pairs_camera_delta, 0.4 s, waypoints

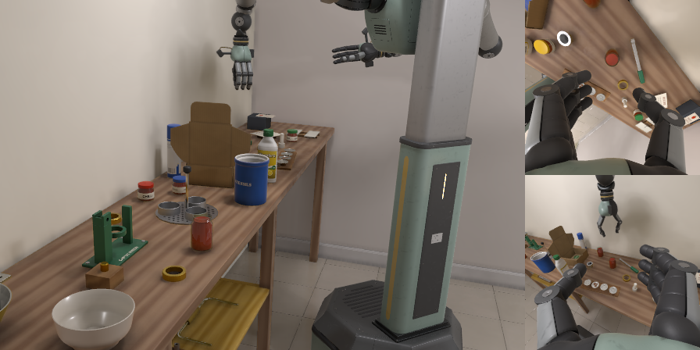R 308 -465 2217, -97 20 -11, -17 -30 94, 79, tips 0 -49 145, 23 47 147, 0 47 147, -23 47 147. L -89 -353 2166, -4 96 29, -35 -29 89, 61, tips 0 40 145, 23 -39 147, 0 -39 147, -23 -39 147. Base. Camera 590, 4 -95 -29

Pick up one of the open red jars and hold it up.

R: position x=-4 y=+98 z=+29 grip=+1 thumb thumb_x=+0 thumb_y=+0 thumb_z=+0 index index_x=+0 index_y=+0 index_z=+0 middle middle_x=+0 middle_y=+0 middle_z=+0 ring ring_x=+0 ring_y=+0 ring_z=+0 | L: position x=-5 y=+98 z=+29 grip=+1 thumb thumb_x=+0 thumb_y=+0 thumb_z=+0 index index_x=+0 index_y=+0 index_z=+0 middle middle_x=+0 middle_y=+0 middle_z=+0 ring ring_x=+0 ring_y=+0 ring_z=+0 | base forward=+0 left=+0 turn_left=+0.0
